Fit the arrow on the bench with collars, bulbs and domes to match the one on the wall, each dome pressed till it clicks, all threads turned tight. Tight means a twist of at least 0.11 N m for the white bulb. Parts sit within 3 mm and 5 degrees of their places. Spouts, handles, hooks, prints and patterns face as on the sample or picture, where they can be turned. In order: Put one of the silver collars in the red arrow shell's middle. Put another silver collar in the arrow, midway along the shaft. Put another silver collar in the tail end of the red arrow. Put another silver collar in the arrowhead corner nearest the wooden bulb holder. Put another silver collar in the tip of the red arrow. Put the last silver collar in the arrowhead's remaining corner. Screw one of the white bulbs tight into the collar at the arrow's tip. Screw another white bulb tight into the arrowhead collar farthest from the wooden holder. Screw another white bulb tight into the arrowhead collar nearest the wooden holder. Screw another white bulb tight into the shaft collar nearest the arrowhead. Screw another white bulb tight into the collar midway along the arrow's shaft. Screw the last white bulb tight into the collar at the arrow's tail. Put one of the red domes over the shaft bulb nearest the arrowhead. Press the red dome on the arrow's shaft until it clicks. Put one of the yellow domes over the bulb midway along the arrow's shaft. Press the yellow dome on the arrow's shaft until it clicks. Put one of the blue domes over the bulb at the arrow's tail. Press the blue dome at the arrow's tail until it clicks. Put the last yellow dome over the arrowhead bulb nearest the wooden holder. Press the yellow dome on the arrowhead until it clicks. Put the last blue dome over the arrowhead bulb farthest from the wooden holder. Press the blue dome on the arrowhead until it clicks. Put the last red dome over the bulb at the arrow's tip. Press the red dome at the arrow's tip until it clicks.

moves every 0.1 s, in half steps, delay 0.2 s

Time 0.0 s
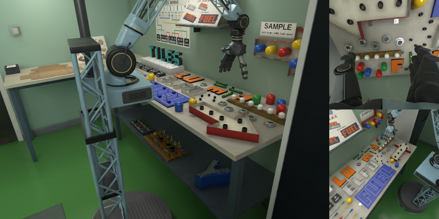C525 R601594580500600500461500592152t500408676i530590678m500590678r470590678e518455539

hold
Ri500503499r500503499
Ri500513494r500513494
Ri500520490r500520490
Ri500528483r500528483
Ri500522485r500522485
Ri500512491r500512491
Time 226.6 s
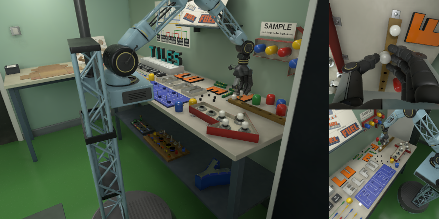C525 R615629591501600500576499565026t500477674i530517676m500526679r470517676e534481567

R435500457499404502500
R435500457499402502500
R436500455500402500500
R436498455500404500500
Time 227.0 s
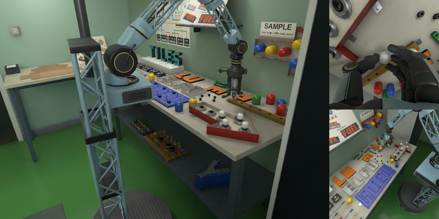C525 R602628582500600500516500599026t500477674i530517676m500526679r470517676e532471554

R435498457499404502500
R434500459499404502500t500507499m500487496
R435500457499404502500
R433500457499404502500
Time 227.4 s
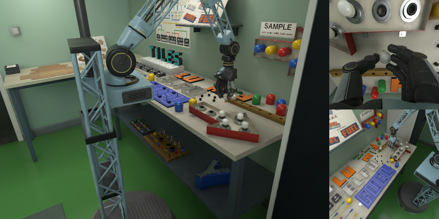C525 R586627572500600500440500580026t500477674i530517676m500526679r470517676e529463537

R435500457500404500500t500507498m500489497
R440502461500410500500t500505499i500500501
R445502464499418502500t500503499i500501501m500490497r500501501e487488457
R459504474499440502500t500502500i500502501m500491498r500502501
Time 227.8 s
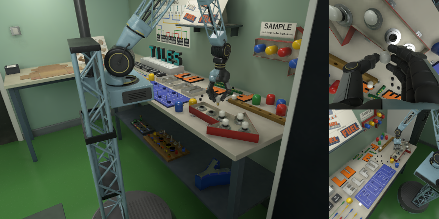C525 R574628564501600500405501530026t500477675i530517676m500526679r470517676e526460527

R473506484499462502500t500502500m500492498
R488508492500482500500t500501500i500502501r500502501
R497508495i500502501m500494499
R500506500m500495499r500502501
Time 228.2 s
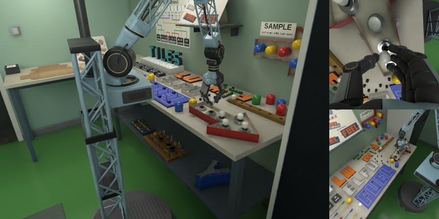C525 R565628558500600500401500484027t500475676i530519677m500525679r470519677e524458520

R500504500499502502500t500502499i500502500
hold
Rt500501499m500496499r500501500
hold
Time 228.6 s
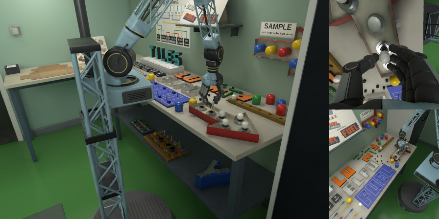C525 R565630557500600500402500482028t500474676i530521678m500525679r470520678e525459520

Rt500502499m500495499
Rt500505499i500499500m500494499r500499500
Rt500507498i500498499m500493498r500498499
R500500500t500508498i500497499r500497499
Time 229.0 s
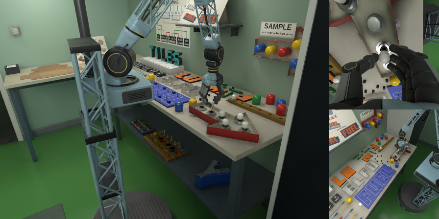C525 R565630557500600500402500482028t500474676i530522678m500525679r470521678e525459520

R500508500t500506498r500498499
R501518498t500505499i500499500
R501520498t500503499i500501500m500494498r500501500
R500518500
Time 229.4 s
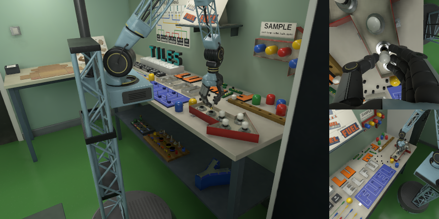C525 R565631557500600500402500482027t500475676i530519677m500525679r470519677e526459521

R498514501t500502499
R498514501
R500510500t500504499m500493498
R502508499501502498500t500506498i500499500m500492498r500499500
